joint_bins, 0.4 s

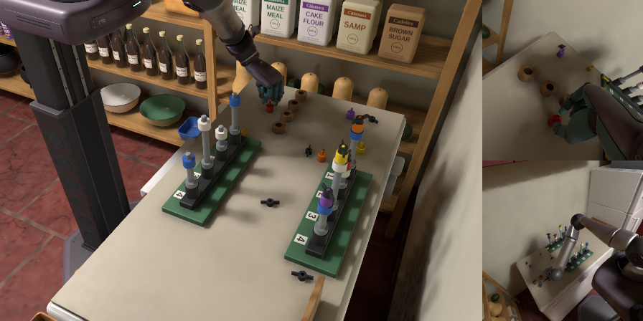R joints 0 95 50 102 34 -71 -54, 435 286 49, 3 0 -100, 100 5 3, 8, tips 15 31 124, 15 63 125, 6 44 74, -10 40 66, -21 39 59. Torso joints 933. Base. Camera 870 -681 739, -36 66 -66, 88 48 0

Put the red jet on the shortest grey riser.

128 128 128 128 128 128 128 3 128 131 128 129 124 128 128 128 128 128 128 128 128 128 128 128 128 128 128
